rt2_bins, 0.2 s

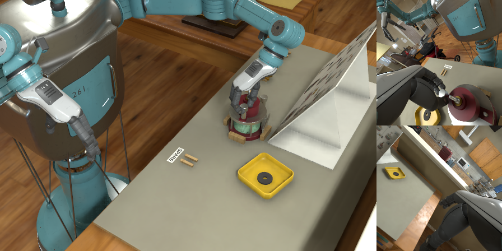R 433 -305 315, 0 0 -100, 100 0 0, 96, tips 15 -12 123, 21 106 124, 4 106 125. L 577 154 134, 0 0 -100, 40 92 0, 17, tips 15 -31 124, 25 -63 125, 6 -62 125. Base. Camera 993 -702 944, -42 60 -68, 83 55 -3

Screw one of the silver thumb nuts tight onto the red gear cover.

0 128 128 128 128 128 128 0 128 128 128 128 128 128 128 128 128 128 128 129 130 128 213 202 128 130 128 128 126 128 128 126 128 128 128 128
